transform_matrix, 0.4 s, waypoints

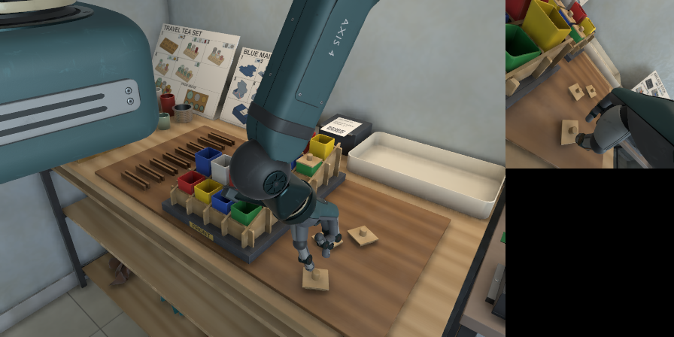R 391 -75 68, 0 -19 -98, 100 1 0, 15, tips 15 26 124, 15 68 125, 6 44 74. Base. Camera 19 -326 498, 57 64 -51, 75 -67 0
matrix: -0.011 1.000 0.004 0.391 0.982 0.012 -0.190 -0.075 -0.190 0.002 -0.982 0.068; gripper: 0.015; thumb: 0.015 0.026 0.124; index: 0.015 0.068 0.125; middle: 0.006 0.044 0.074
base: 0.000 0.000 0.000

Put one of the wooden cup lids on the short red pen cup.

matrix: -0.011 1.000 0.004 0.392 0.982 0.012 -0.189 -0.075 -0.189 0.001 -0.982 0.054; thumb: 0.015 0.025 0.124
